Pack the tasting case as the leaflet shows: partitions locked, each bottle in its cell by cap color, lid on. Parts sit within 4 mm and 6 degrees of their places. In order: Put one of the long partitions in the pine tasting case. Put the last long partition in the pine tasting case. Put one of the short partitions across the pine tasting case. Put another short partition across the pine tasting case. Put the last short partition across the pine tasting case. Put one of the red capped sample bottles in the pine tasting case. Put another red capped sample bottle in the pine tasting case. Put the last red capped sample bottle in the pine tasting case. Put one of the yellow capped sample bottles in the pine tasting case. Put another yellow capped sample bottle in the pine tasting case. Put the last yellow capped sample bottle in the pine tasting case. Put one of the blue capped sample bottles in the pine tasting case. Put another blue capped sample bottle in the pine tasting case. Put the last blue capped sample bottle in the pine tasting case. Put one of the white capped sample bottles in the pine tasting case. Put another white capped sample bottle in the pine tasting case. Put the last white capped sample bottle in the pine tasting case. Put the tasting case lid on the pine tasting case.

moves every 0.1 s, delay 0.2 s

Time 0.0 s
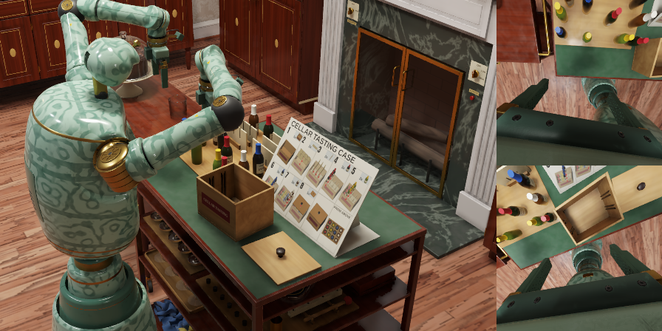C531 R470739711500600499538499407110e484692640 L422733784500600501537500407110e351675796

hold
L500499501
L501497505500500498500
L503495513499501495500
R499499500 L504492523498501492500
L505491533498501490500e486521510
L505491542498502488500e484526512
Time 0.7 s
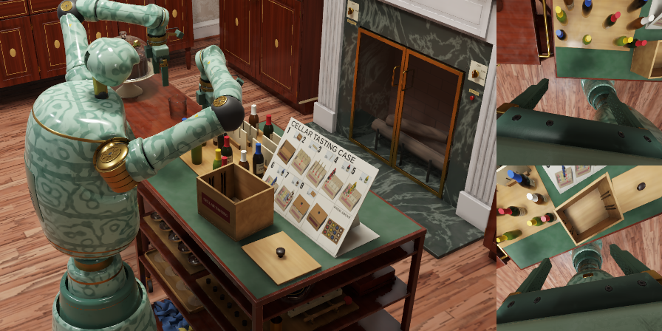C531 R470739711500600499538499407110e484692640 L423731788505600499536498407110e348679798

L503493550498503486500e484535515
L501498557498503485500
L501506561498504486500
L502516563499506487500
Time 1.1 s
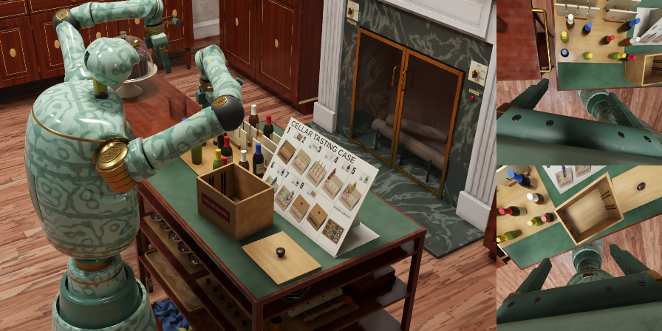C531 R470739711500600499538500407110e484692640 L425728807523597495531488406110e341694804

R500500499 L505528561499508488500
L511540554499510490500
L520550545500513493500e531555515
L530555534501516496500e545554513
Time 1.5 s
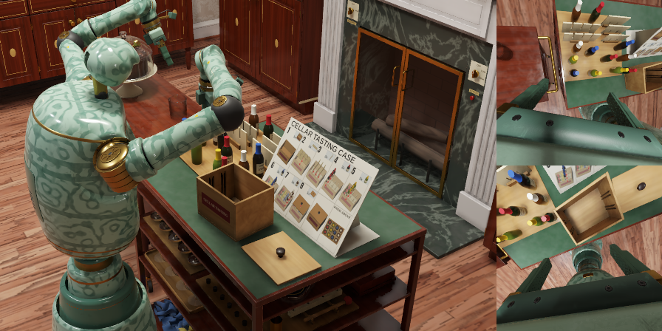C531 R470739711500600499538499407110e485692640 L426737832540591488519479404110e344716812

L540557521503520499500e554545508
L549553508505523501500e561533503
L554547496507526502500e567523499
L556537488509528503500e568513493
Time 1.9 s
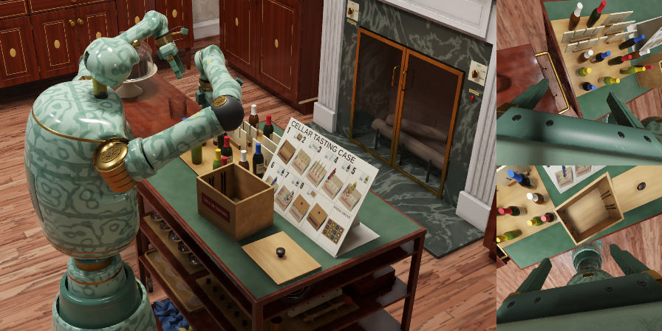C531 R470739711500600499538499407110e484692640 L440760844539589478492480402110e366736816

L555525483511529505500e567502488
L551514480512528506500e564493485
L546504479513527506500e558487482
L540495482514526506500e552482479
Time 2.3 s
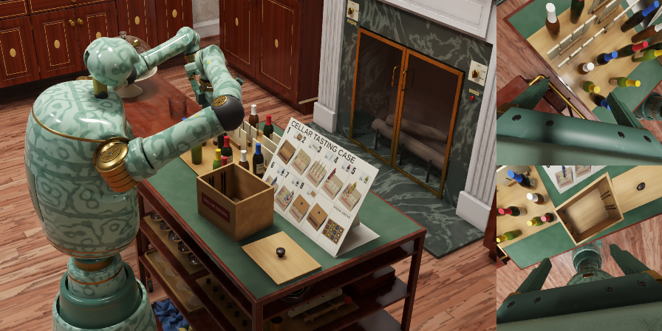C531 R470739711500600499538499407110e484692640 L463774839524594475453489412110e395737811

L533488485514523506500e544479478
L526484487513520506500e536480479
L520483490512516505500e528482482
L515484493510512504500e521485485
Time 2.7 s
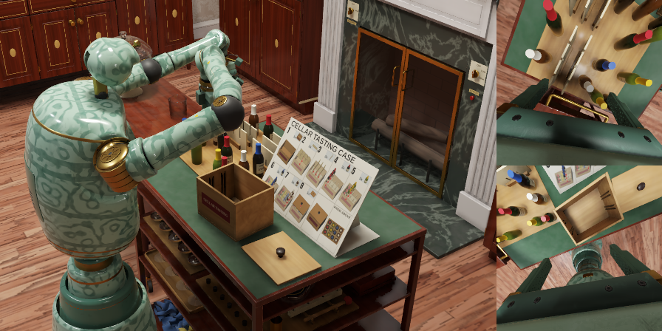C531 R470739711500600499538499407110e484692640 L479771832507599487426497433110e414729803

L510487495507508503500
L505492497504505502500
hold
hold
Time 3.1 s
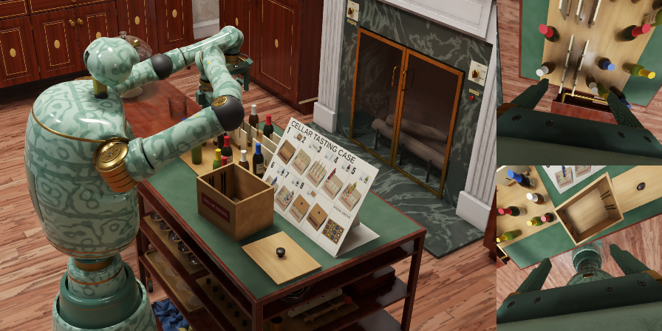C531 R470739711500600499538499407110e484692640 L485765830500600499416500446110e421724797

hold
hold
hold
L499499500
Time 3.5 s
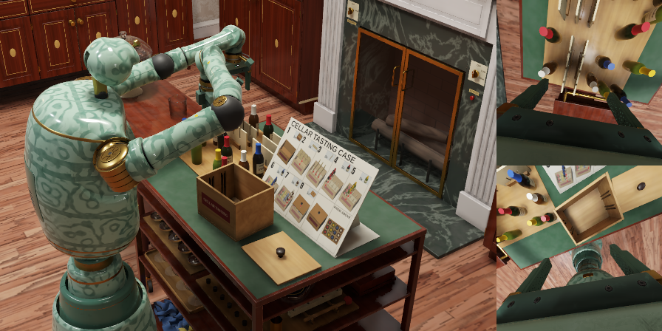C531 R470739711500600499538499407110e484692640 L485765830500600500415500447110e421724797

hold
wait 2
R503502490500502500500 L499509499500500500460
R508504479500503500500 L499520499500500500460
R514507467500506500500 L499528500501500500460
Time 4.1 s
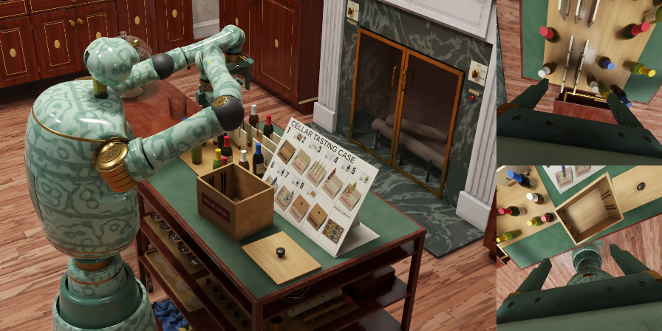C531 R470739711500600499537499407110e485692639 L485765830500600500415500447110e421725798

R517509459500508500500 L500529500501500500460
R518510455500511500500 L499527500500500500460
R518510454500512500500 L499521499500500500477
R518510453499513500500 L499514500
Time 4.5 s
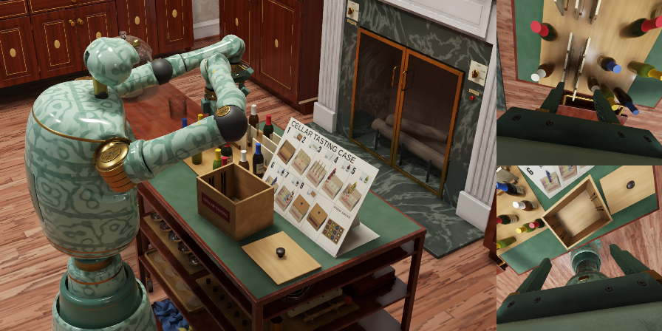C531 R476742696500600500528500404110e487695622 L485777830500600500415500447029e420732799

R518510453499514500500 L500507500
R518510454499515500500 L500504500
R519510453499515500500
R519510453500515500500
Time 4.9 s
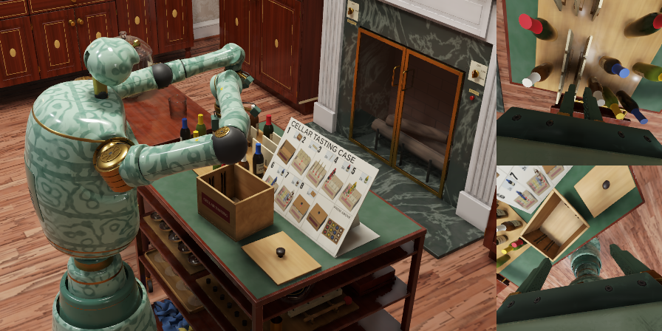C531 R484747677500600500509500400110e485700602 L485783830499600500415500447016e419734798

R518510454500515500500
R519510454499515500500
R519510454499514500500
R519510454499514500500
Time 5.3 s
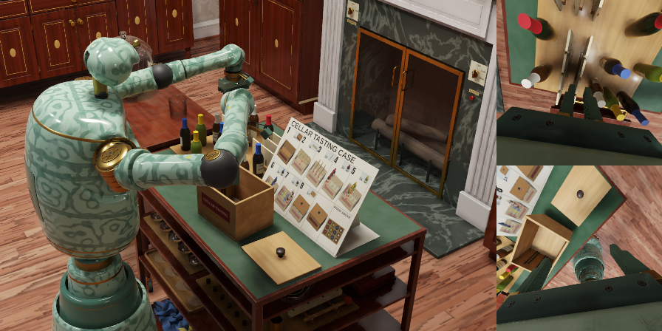C531 R493751658499600500487500401110e478706584 L485783830500600500415500447016e419734798

R518510454499513500500
R518510454499511500500
R518509457499509499500
R515507465499507499500
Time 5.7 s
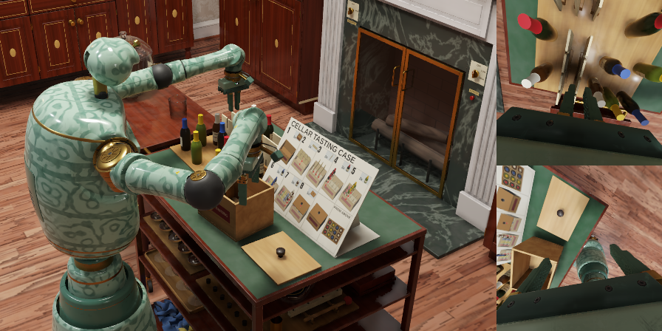C531 R501756639499600500468500405110e470711572 L485783830500600500415500447016e419734798

R510505475499504500500
R505502487500502500500
hold
hold
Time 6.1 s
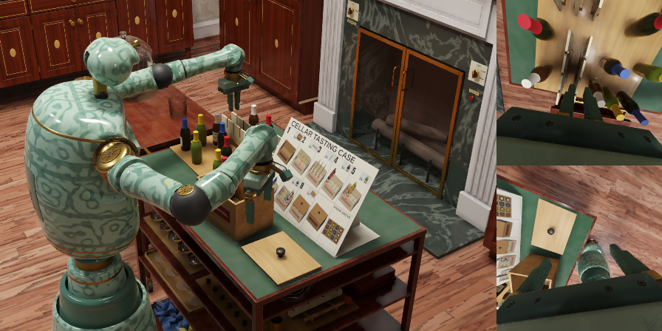C531 R506759626499600500460499408110e465715567 L485783830500600500415500447016e419734798

hold
hold
hold
hold
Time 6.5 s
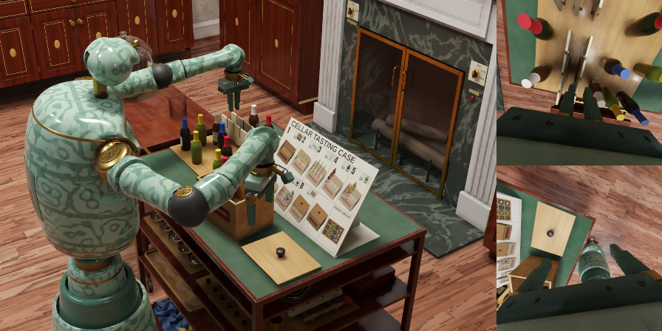C531 R507759625499600500460500408110e465715567 L485783830500600500415500447016e419734798

R499499500
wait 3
L499511499500501500500
L499522498
L499532498501501500500
L500535498501502500500
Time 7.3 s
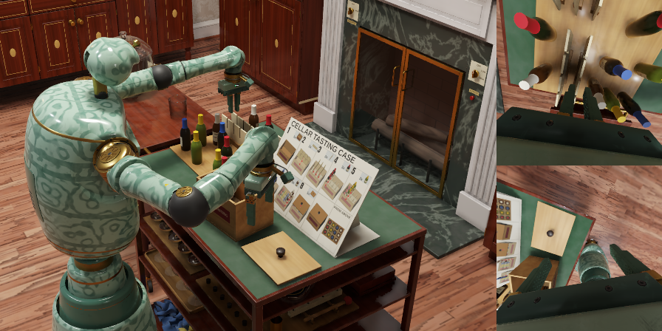C531 R506759625499600500460500408110e465714567 L484788829499600500415500448016e419736798

L500532499
R500499500 L500524500
L499513500
L499504500
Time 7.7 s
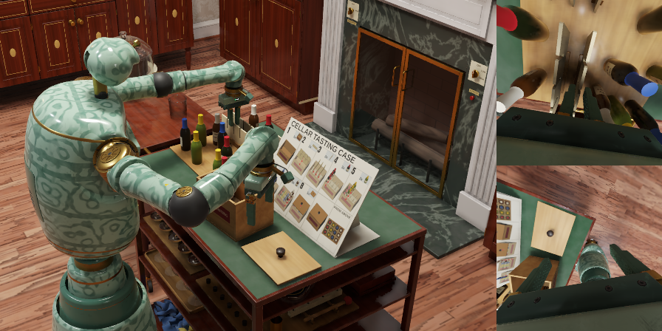C531 R507759625499600500460500408110e465714567 L484801829499600501414500450016e420742796

hold
L500499500500499500484
hold
hold
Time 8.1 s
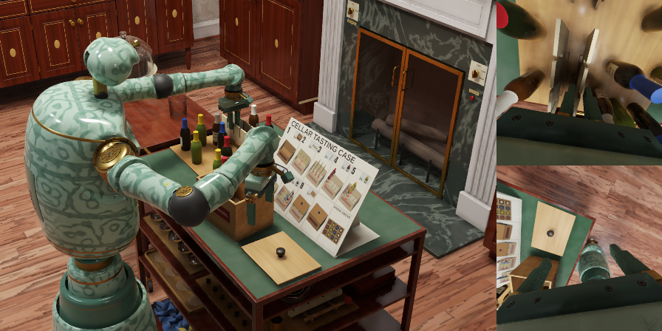C531 R507759625499600500460500408110e465714567 L484802829499600501414500449004e420743796

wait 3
L499490500
L499479500
L499468500500501500500
L499460499e498482507
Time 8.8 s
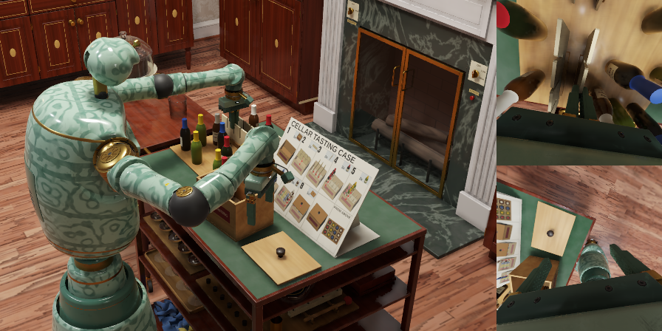C531 R507759625499600500460500408110e465714567 L484799829499600501414500449004e419741797

L500452499e500476506
L499448498
L499448491
L499451482
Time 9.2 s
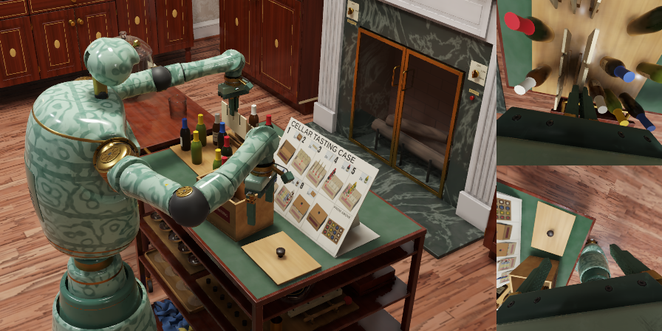C531 R507759625499600500460500408110e465715567 L484782829499600502414500449004e418733800

L499464467
L499479454500499501500
L498491447
L498496445499498501500
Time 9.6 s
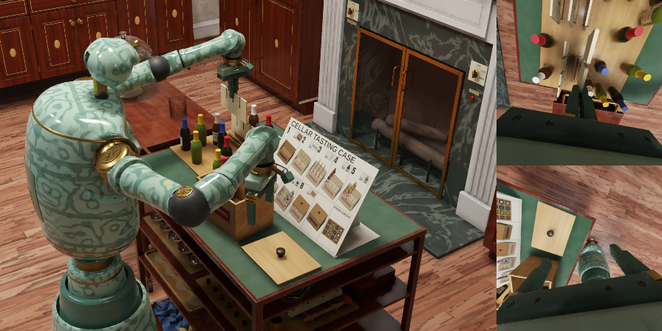C531 R507759625499600500460500408110e465715567 L485765819500600502414501449004e415728802

L498497444
L498497444499498500500
L499497444499498500500
L499497444499498501500
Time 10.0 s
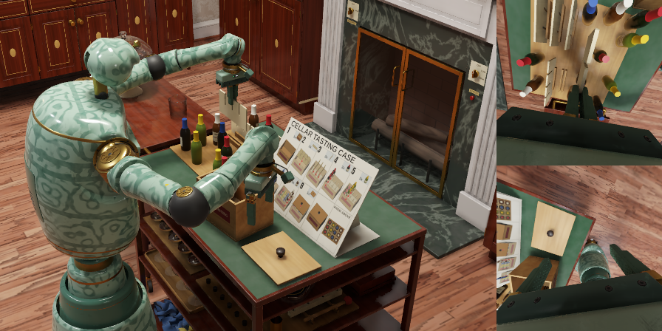C531 R507759625499600500460500408110e465715567 L484763796500600503415501447004e415727803

L499497443499498501500
L498497443499498500500
L498497444499498500500
L498497444499498500500e520495482
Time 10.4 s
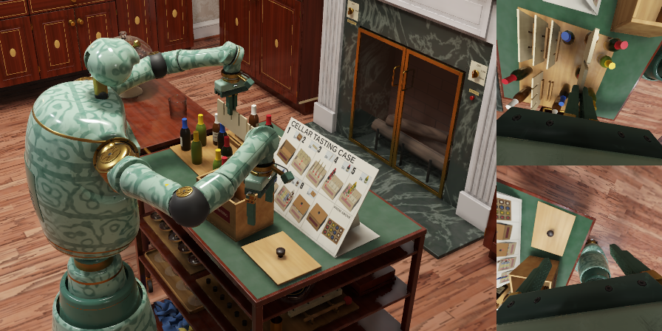C531 R507759625499600500460500408110e465715567 L484762773500600502417501444004e420723799

L499497444499498500500
L499498445499498500500
L499497445500498500500
L499496445500498500500
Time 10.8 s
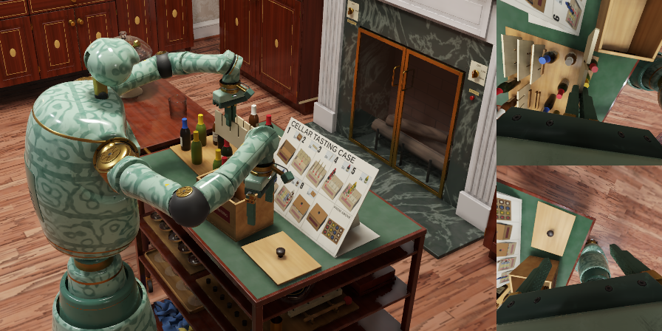C531 R507759625499600500460500408110e465715567 L484761749500600502419501442004e428720791

L499497445500498500500
L499497445499498499500e521495466
L498497446e520496464
L498497448499499500500e517495464
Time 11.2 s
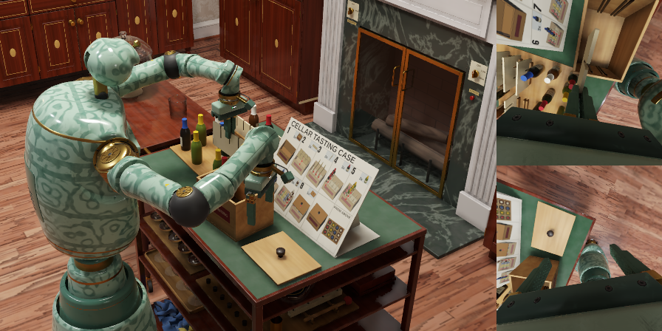C531 R507759625499600500460500408110e465714567 L484760726500600502421502439004e437716778

L499499453500499500500e514496466
L499503460
L499509475
L499513489
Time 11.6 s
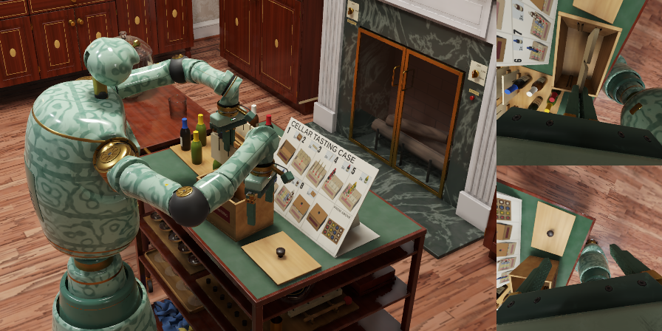C531 R507759625499600500460500408110e465715567 L483759705500600502422502438004e444714763

L499513497
L500508499
L500504500
hold
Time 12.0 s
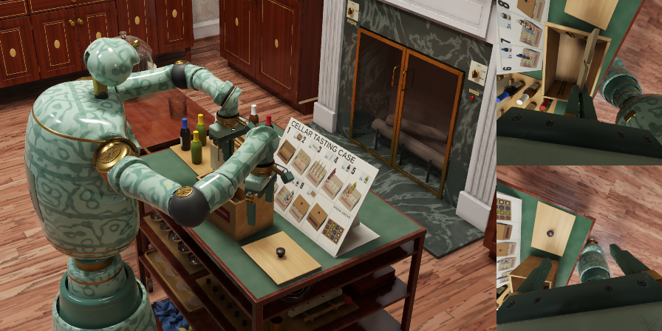C531 R507759625499600500460500408110e465715567 L483764700501600502421502438004e445718761

L499500501
hold
hold
L500500500500499500500
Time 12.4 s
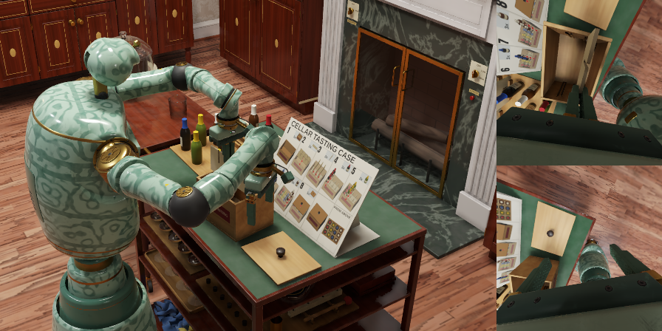C531 R507759625499600500460500408110e465715567 L483765700501600502421502438004e445718761

hold
hold
L499499500
hold
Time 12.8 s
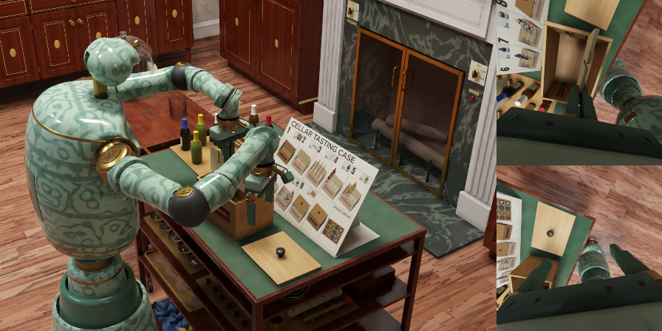C531 R507759625499600500460500408110e465715567 L483765700501600502422502438004e445718761

hold
L499503499502500501500
L498506499503500502500
L499506498
L500505498501500501500
L501503497
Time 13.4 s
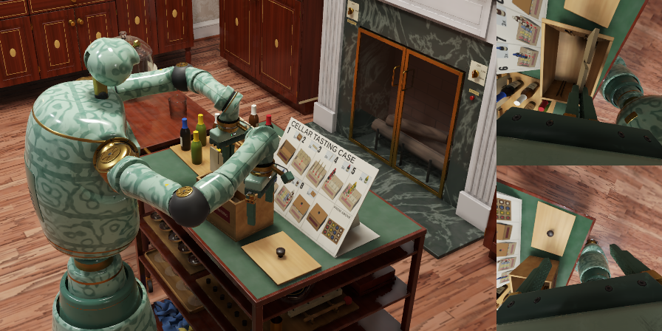C531 R507759625499600500460500408110e465715567 L483767700499600504422502438004e445718759

L502501497
L500502499498500498500
L499503501497500497500
L498505502497500497500
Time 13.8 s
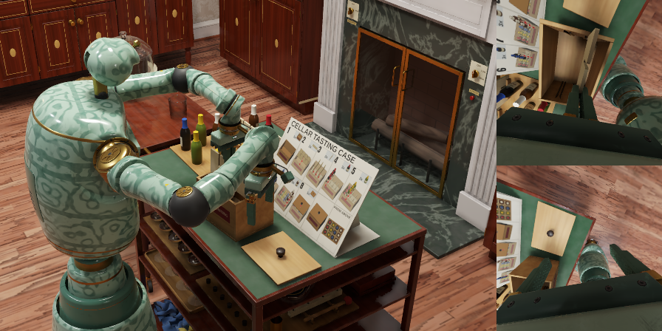C531 R507759625499600500460500408110e465715567 L483768699499600505422502438004e446719759

L498507501497500498500
L498510501
L499512501
L500515501
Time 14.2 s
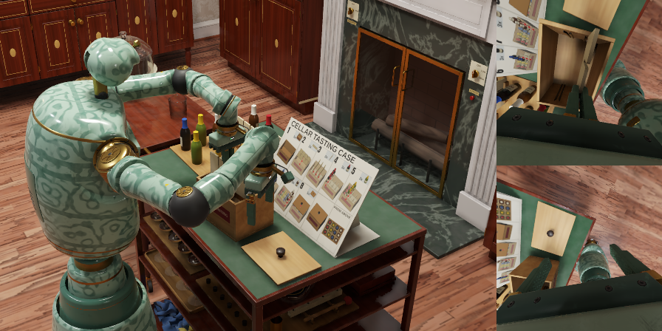C531 R507759625499600500460500408110e465715567 L483772700502600500422502438004e445723762

L500518500
L499524500
L499528500e498524500
L499531500
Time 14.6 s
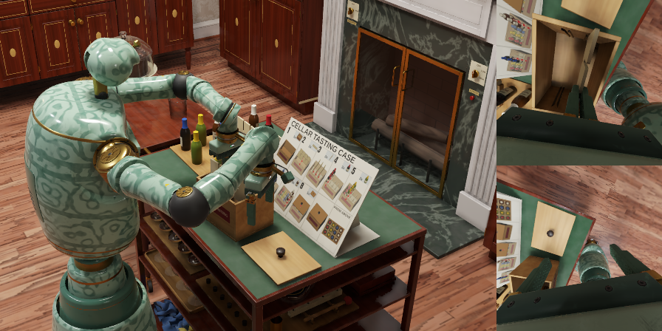C531 R507759625499600500460500408110e465715567 L483780700502600501422502438004e445728762

L499532500
L500531500
L500530500
L499524500
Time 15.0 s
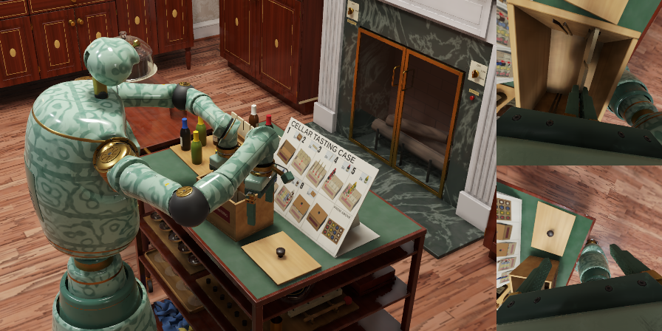C531 R507759625499600500460500408110e465714567 L483793700502600501422502438004e443739762

L499516500
L499511500
L499509500
L499505500
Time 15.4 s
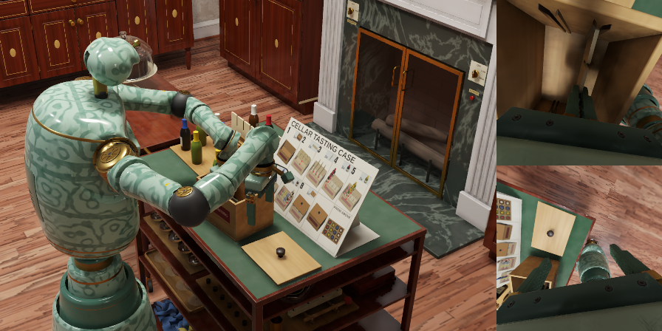C531 R507759625499600500460500408110e465714567 L483801700502600500422502438004e442744761

hold
hold
L500500500
hold
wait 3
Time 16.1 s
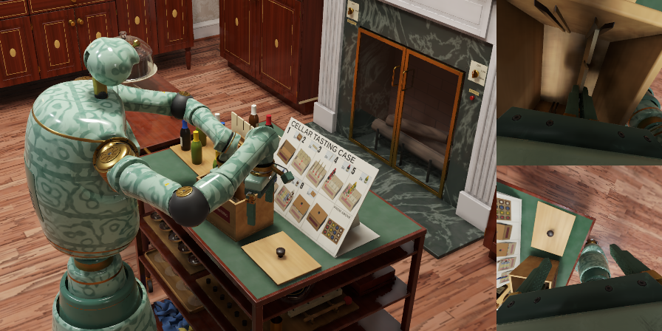C531 R507759625499600500460500408110e465714567 L483802700502600500422502438004e442745761

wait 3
L500499500500500500512
hold
hold
L499495500
L499486500
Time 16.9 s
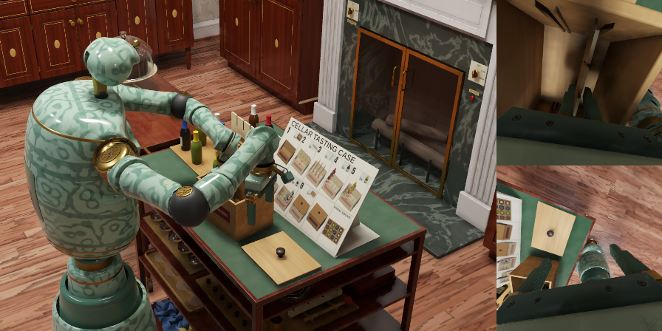C531 R507759625499600500460500408110e465714567 L483802700502600500422502438016e442744761

L499473500
L499462500
L499455500
L499454499
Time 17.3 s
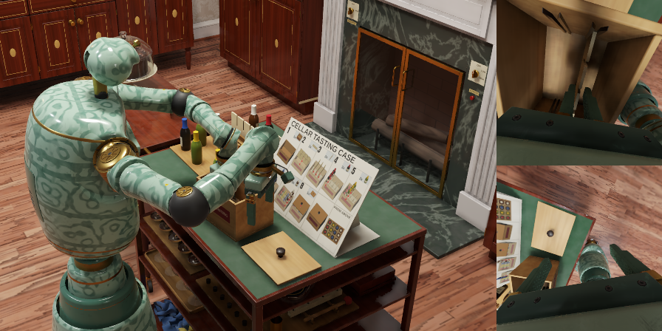C531 R507759625499600500460500408110e465714567 L483794700502600500422502438016e444737762

L499460499
L499470499
L500482500
hold
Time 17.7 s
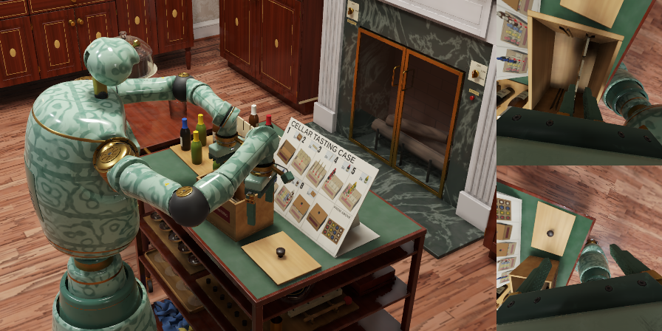C531 R507759625499600500460500408110e465714567 L483777700502600500422502438016e445725762

hold
hold
hold
B500500499
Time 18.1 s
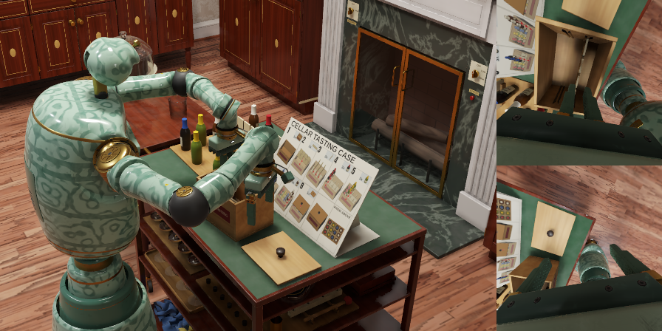C531 R507759625499600500460500408110e465714567 L483774700502600501422502438016e445724762

B501499491
B502497477
B502495461
B503493448
B504491438
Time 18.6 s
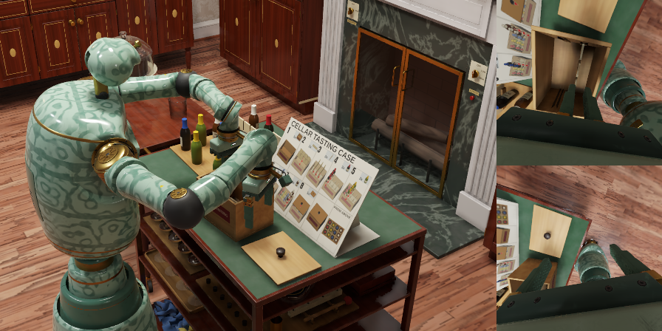C531 R504759616499600500454499411110e459714560 L485774692502600500418502443016e451724757

B504490431
B504490427
B504491427
B504491431
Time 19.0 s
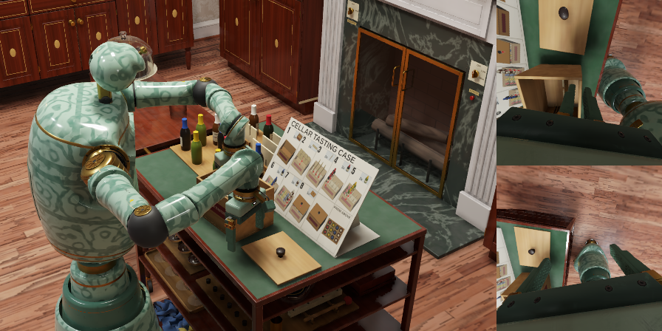C531 R493759589499600500438500422110e438714543 L489774667502600500408502460016e468724737

L499499501 B504492439
B503493451
B502495464
B501497480
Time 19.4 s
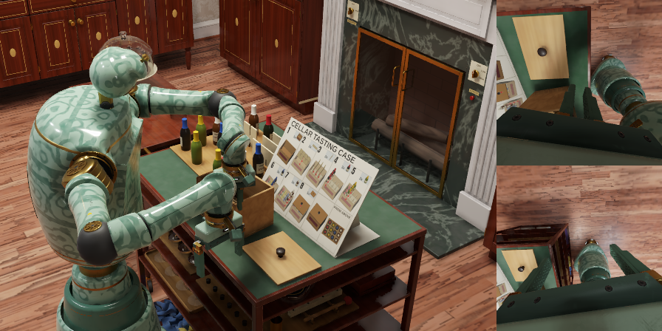C531 R479759566499600501425500434110e416714531 L489774644502600500403502477016e481724717

hold
hold
hold
hold
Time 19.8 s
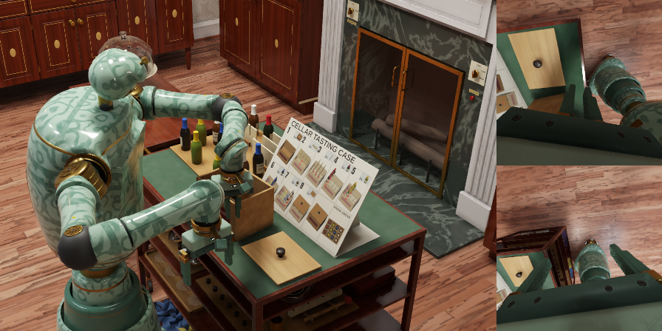C531 R475759562499600501422500437110e411714529 L488774639502600500402502480016e482724712

hold
L500500511
L501500524500499500500
L501500539
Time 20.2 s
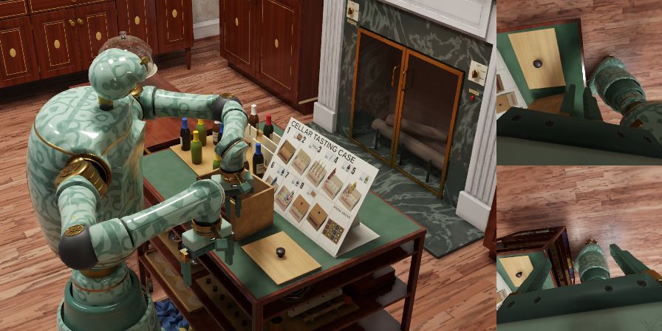C531 R475759562499600501422500437110e411714529 L488774641502600500402502480016e483724714

L501500549500498500500
L501500555
L502500557501498500500e494503554
L502500557501497501500
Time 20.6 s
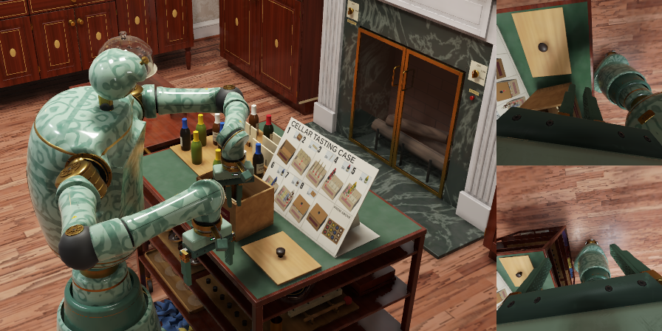C531 R475759562499600501422500437110e411714529 L488774660502600499402502478016e483723733

L502501557501497501500
L501501557501497501500
L501500557501497500500
L502500557501497500500
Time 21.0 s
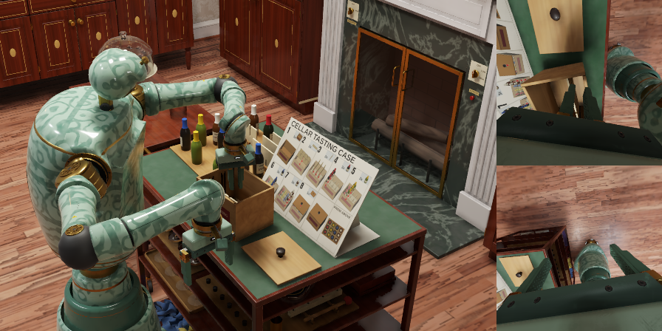C531 R475759562499600501422500437110e411714529 L489774684502600499403501474016e477725756

L502500558501497501500e470505548
L502500558501497501500
L502501557501497501500
L502500557501497500500
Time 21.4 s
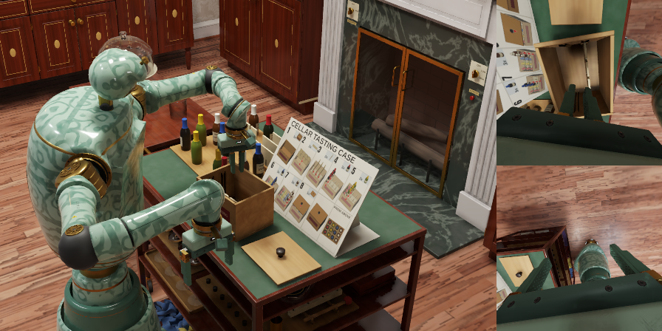C531 R475759562499600501422500437110e411714529 L490775708501600500405501470016e464726776

L501500557501496500500
L501501557501496500500
L502500557501496500500
L502500557501496501500
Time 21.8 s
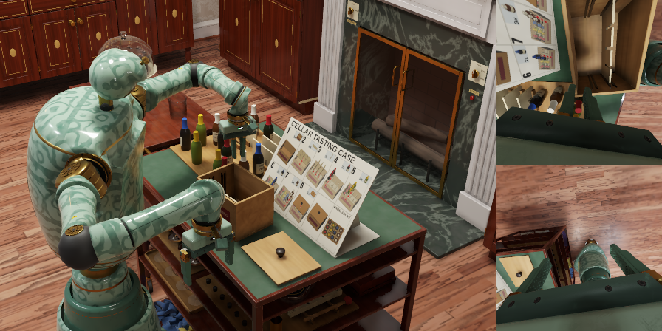C531 R475759562499600501422500437110e411714529 L491775731501600500406501465016e448727791

L502500557500497501500
L502500557500497500500
L502501557501496500500
L502500557501496500500
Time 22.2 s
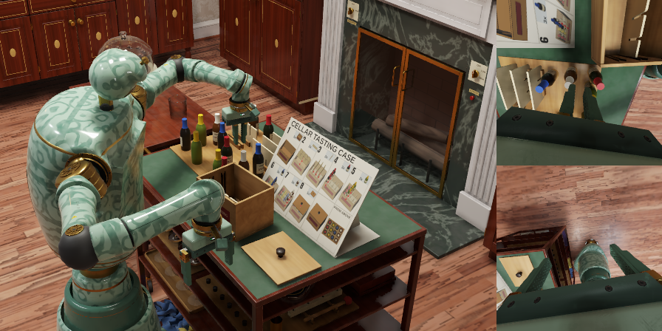C531 R475759562499600501422500437110e411714529 L491775756500600500408500460016e432726798

L502500556501497500500
L502500556501497500500
L502500556501497499500
L502500556500497499500
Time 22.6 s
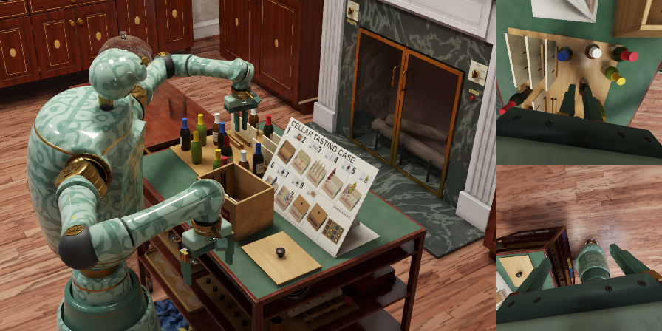C531 R475759562499600501422500437110e411714529 L492775780499600501410500456016e423725801

L502500556500497500500
L502501557501497500500
L503501556501497500500
L503500556501497499500
